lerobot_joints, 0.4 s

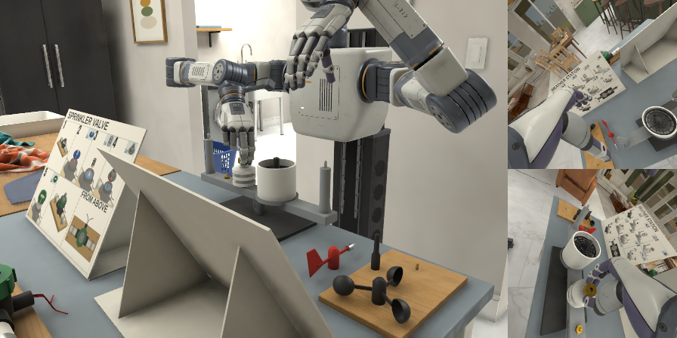R joints 95 25 -90 109 -102 58 -151, 480 59 144, 1 -1 -100, 50 87 0, 22, tips 15 28 124, 24 64 125, 7 66 125, -10 43 55, -22 42 51. L joints 84 52 -34 110 71 -115 41, 502 291 347, 0 0 -100, -100 0 0, 96, tips 15 12 123, 21 -106 124, 4 -106 125, -13 -107 122, -28 -104 102. Torso joints 604. Camera 1124 820 417, -63 -72 -29, -74 67 -3
{"right_j1.pos": 95.0, "right_j2.pos": 25.5, "right_j3.pos": -89.6, "right_j4.pos": 109.3, "right_j5.pos": -102.5, "right_j6.pos": 58.0, "right_j7.pos": -151.4, "right_grip.pos": 23, "right_thumb_x.pos": 15.2, "right_thumb_y.pos": 27.9, "right_thumb_z.pos": 124.3, "right_index_x.pos": 24.2, "right_index_y.pos": 64.4, "right_index_z.pos": 125.0, "right_middle_x.pos": 6.7, "right_middle_y.pos": 65.7, "right_middle_z.pos": 124.9, "right_ring_x.pos": -9.8, "right_ring_y.pos": 42.9, "right_ring_z.pos": 55.5, "right_little_x.pos": -21.9, "right_little_y.pos": 41.9, "right_little_z.pos": 50.7, "left_j1.pos": 84.0, "left_j2.pos": 51.7, "left_j3.pos": -34.5, "left_j4.pos": 109.8, "left_j5.pos": 70.9, "left_j6.pos": -115.2, "left_j7.pos": 41.2, "left_grip.pos": 100, "left_thumb_x.pos": 15.0, "left_thumb_y.pos": 12.0, "left_thumb_z.pos": 123.1, "left_index_x.pos": 21.1, "left_index_y.pos": -105.7, "left_index_z.pos": 124.2, "left_middle_x.pos": 4.0, "left_middle_y.pos": -106.2, "left_middle_z.pos": 125.3, "left_ring_x.pos": -12.6, "left_ring_y.pos": -106.9, "left_ring_z.pos": 121.5, "left_little_x.pos": -28.2, "left_little_y.pos": -104.4, "left_little_z.pos": 102.2, "t1.pos": 604.4}

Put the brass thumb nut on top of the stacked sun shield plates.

{"right_j1.pos": 95.7, "right_j2.pos": 25.0, "right_j3.pos": -90.3, "right_j4.pos": 111.4, "right_j5.pos": -108.2, "right_j6.pos": 60.4, "right_j7.pos": -139.4, "right_grip.pos": 8, "right_thumb_x.pos": 15.2, "right_thumb_y.pos": 35.9, "right_thumb_z.pos": 122.3, "right_index_x.pos": 23.2, "right_index_y.pos": 62.4, "right_index_z.pos": 124.0, "right_middle_x.pos": 6.7, "right_middle_y.pos": 60.4, "right_middle_z.pos": 123.0, "right_ring_x.pos": -10.0, "right_ring_y.pos": 42.3, "right_ring_z.pos": 56.0, "right_little_x.pos": -21.4, "right_little_y.pos": 41.5, "right_little_z.pos": 51.2, "left_j1.pos": 84.0, "left_j2.pos": 51.7, "left_j3.pos": -34.5, "left_j4.pos": 109.8, "left_j5.pos": 70.9, "left_j6.pos": -115.2, "left_j7.pos": 41.2, "left_grip.pos": 100, "left_thumb_x.pos": 15.0, "left_thumb_y.pos": 12.0, "left_thumb_z.pos": 123.1, "left_index_x.pos": 21.1, "left_index_y.pos": -105.7, "left_index_z.pos": 124.2, "left_middle_x.pos": 4.0, "left_middle_y.pos": -106.2, "left_middle_z.pos": 125.3, "left_ring_x.pos": -12.6, "left_ring_y.pos": -106.9, "left_ring_z.pos": 121.5, "left_little_x.pos": -28.2, "left_little_y.pos": -104.4, "left_little_z.pos": 102.2, "t1.pos": 604.4}
